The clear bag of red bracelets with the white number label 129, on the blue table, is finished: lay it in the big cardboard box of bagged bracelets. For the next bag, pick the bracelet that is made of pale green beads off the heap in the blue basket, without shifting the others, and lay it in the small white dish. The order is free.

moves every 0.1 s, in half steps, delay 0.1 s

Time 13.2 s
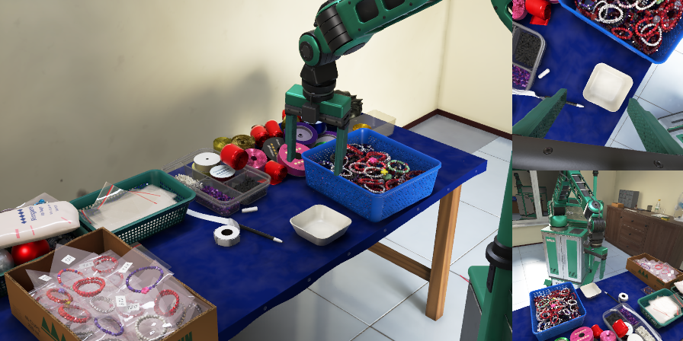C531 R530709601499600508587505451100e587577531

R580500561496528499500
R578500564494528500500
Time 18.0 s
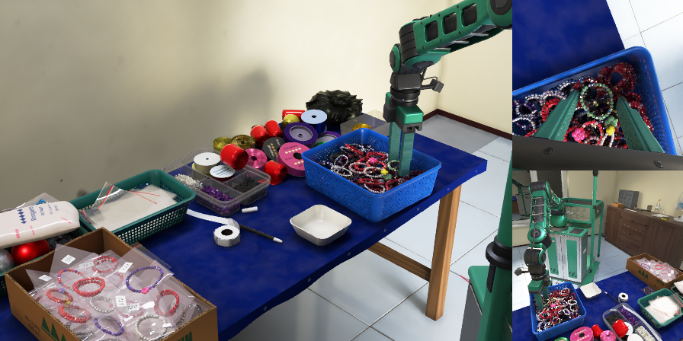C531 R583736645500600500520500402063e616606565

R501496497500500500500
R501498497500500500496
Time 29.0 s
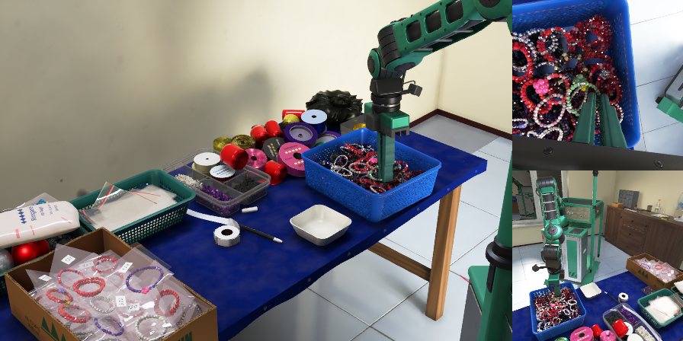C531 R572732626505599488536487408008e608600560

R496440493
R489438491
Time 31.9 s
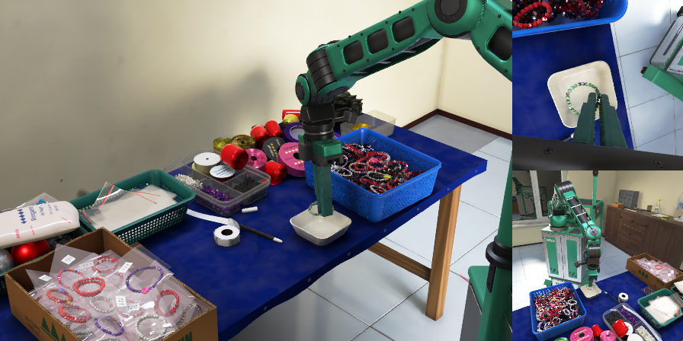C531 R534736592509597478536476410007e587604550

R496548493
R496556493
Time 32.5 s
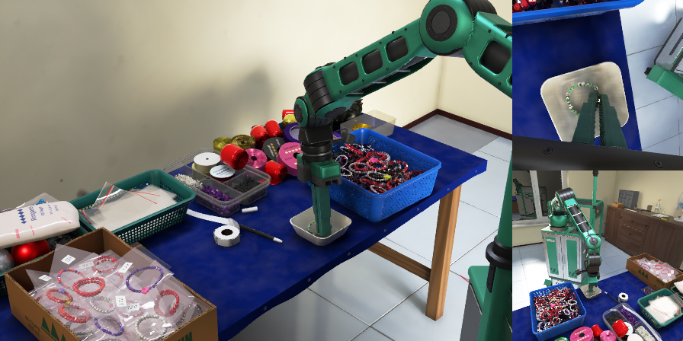C531 R533749592509597477536476410007e585613553

hold
hold
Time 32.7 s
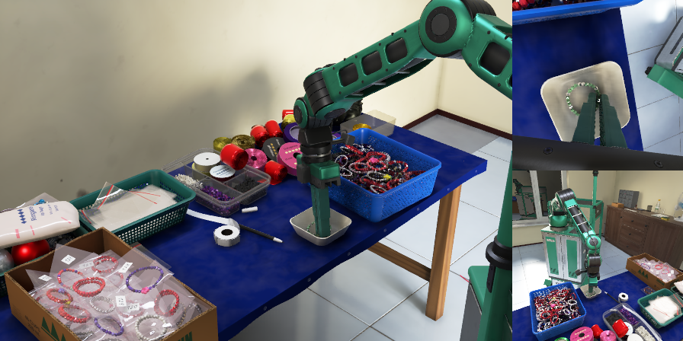C531 R533749592509597477535476410007e585614553

hold
hold
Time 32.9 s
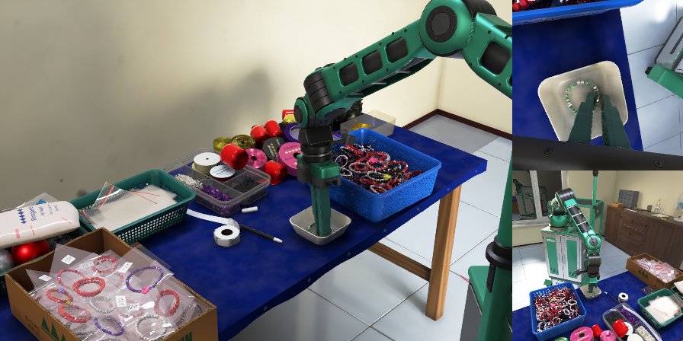C531 R533749592509597477535476410013e585614553

R500480500
R499460504500500500510
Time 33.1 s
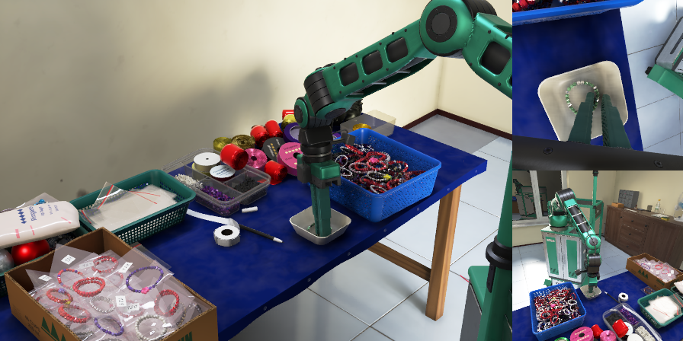C531 R533748592509597477535476410013e585614553

R497432505503500501500e501474491
R499416503508500504540e508450485
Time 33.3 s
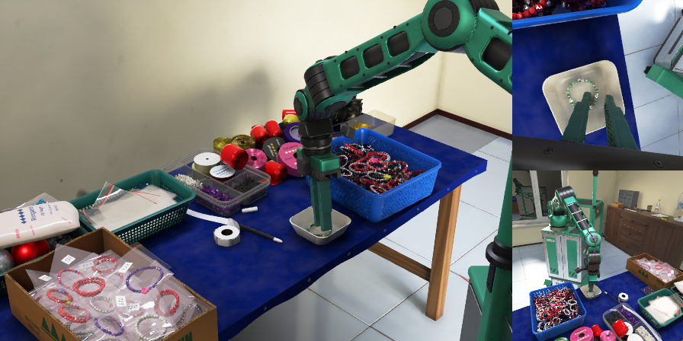C531 R533743593509597478535476409023e585611552

R498400501519498507540e525422478
R501402502528500510538
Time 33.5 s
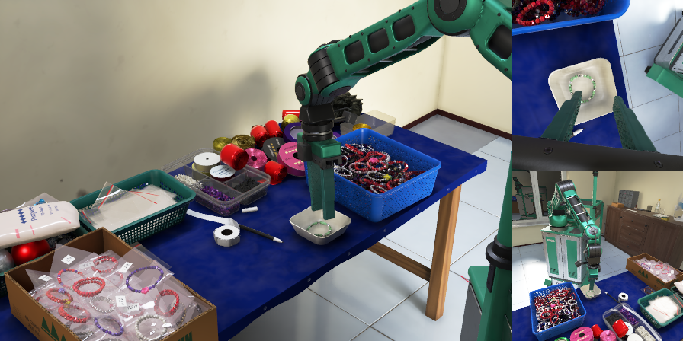C531 R533733593507598482536481409064e586603549

R498416501526500511500
R500436500519500509500
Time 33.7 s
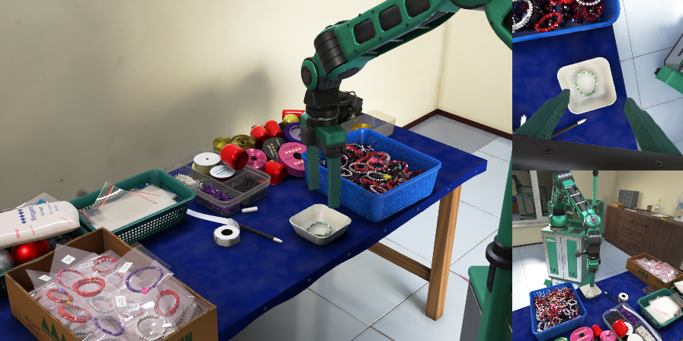C531 R533723593503600493536493407090e591590545

R499466498511500503500
hold
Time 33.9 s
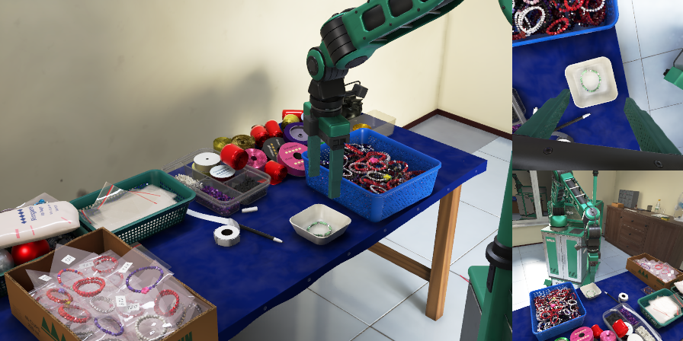C531 R533717593500600500537500407090e594582541

R501500497500500500500
R502498499
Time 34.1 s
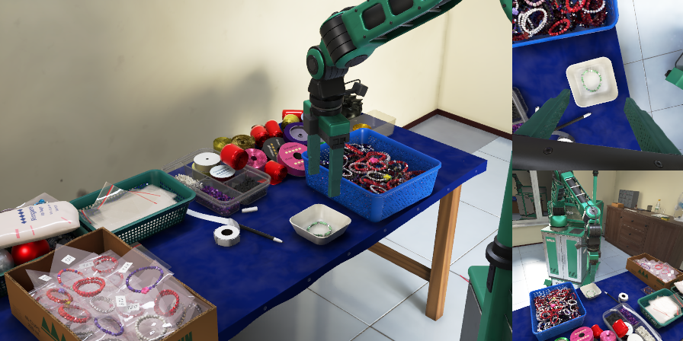C531 R532717593500600500537500407090e594581540

hold
hold
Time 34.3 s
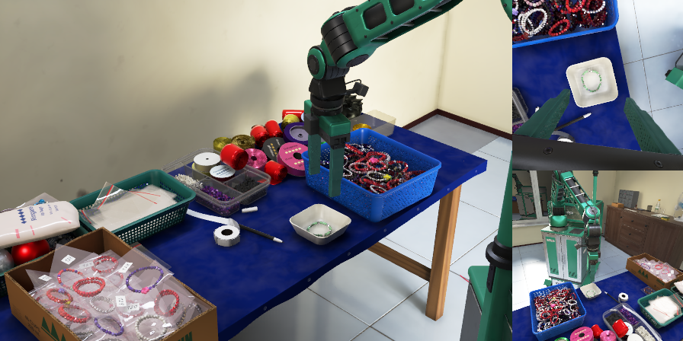C531 R533717593500600500537500407090e594581540

hold
hold
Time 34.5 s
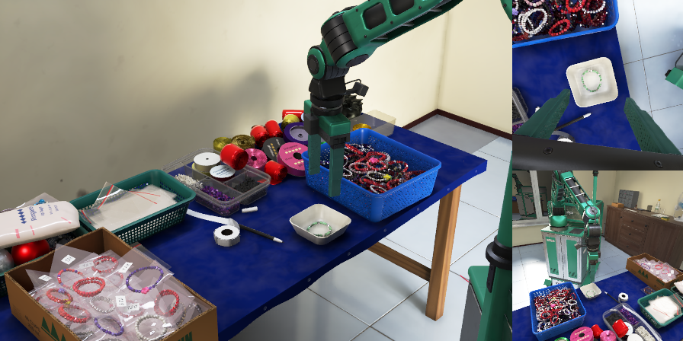C531 R533717593500600500537500407090e594581540

hold
hold
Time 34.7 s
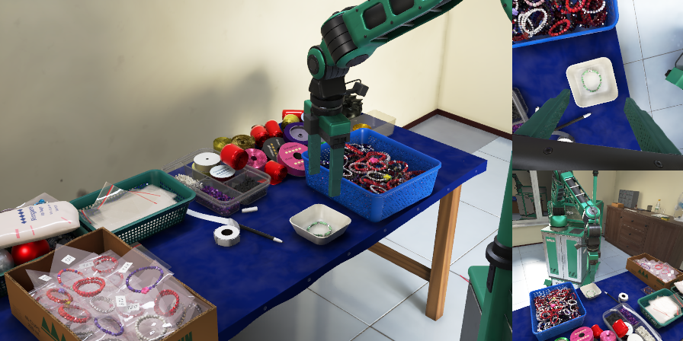C531 R533717593500600500537500407090e594581540

hold
hold
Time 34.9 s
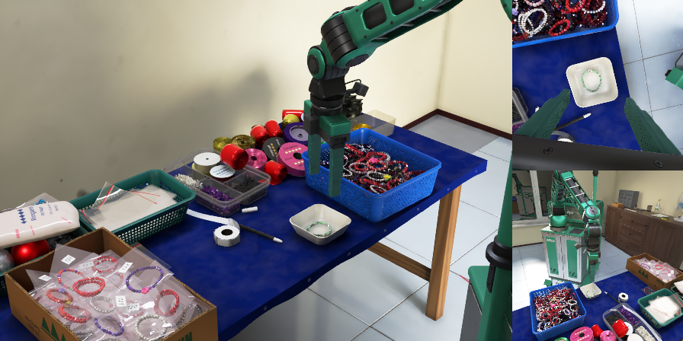C531 R533717593500600500537500407090e594581540

done
